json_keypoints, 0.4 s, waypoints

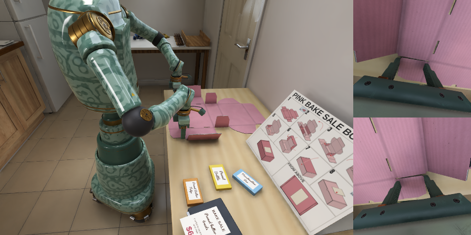R 361 -189 21, 0 9 -100, 0 -100 -9, 61. L 363 140 18, 0 -7 -100, 0 -100 7, 62. Base. Camera 258 -898 603, 9 82 -57, 100 -9 1
{"right": {"points": [361.0, -199.5, 140.3, 361.5, -148.6, 24.3, 361.1, -229.4, 17.2]}, "left": {"points": [362.8, 147.7, 138.2, 362.7, 98.9, 21.2, 363.1, 180.7, 15.8]}, "base": [0.0, 0.0, 0.000]}

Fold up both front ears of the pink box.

{"right": {"points": [363.7, -173.1, 190.0, 364.1, -119.7, 75.4, 364.1, -198.6, 66.2]}, "left": {"points": [360.4, 123.0, 187.8, 359.8, 70.0, 72.8, 360.4, 149.8, 64.1]}, "base": [0.2, 0.3, 0.000]}
